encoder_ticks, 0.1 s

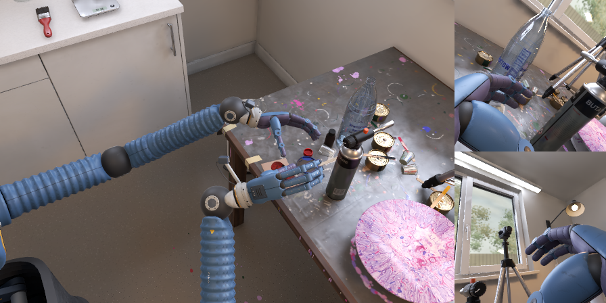R joints 105 31 -51 100 -25 -75 107, 1008 -196 269, 100 4 -9, 9 -66 74, 97, tips 15 -15 142, 23 97 143, 6 97 142, -10 98 137. L joints 104 11 -35 62 67 -46 66, 1121 -51 145, 13 -97 -21, -99 -13 3, 116, tips 15 27 139, 23 -111 142, 6 -111 142, -11 -112 137. Torso joints 18. Camera 572 -611 1033, 30 56 -78, 88 -48 -1
3245,2405,1462,3189,1762,1196,3261,97,15,-15,142,23,97,143,6,97,142,-10,98,137,3233,2172,1647,2751,2811,1526,2795,116,15,27,139,23,-111,142,6,-111,142,-11,-112,137,18

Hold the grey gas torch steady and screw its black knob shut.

3252,2373,1445,3114,1696,1232,3302,97,15,-15,142,23,97,143,6,97,142,-10,98,137,3263,2102,1670,2606,2889,1569,2656,116,15,27,139,23,-111,142,6,-111,142,-11,-111,137,17
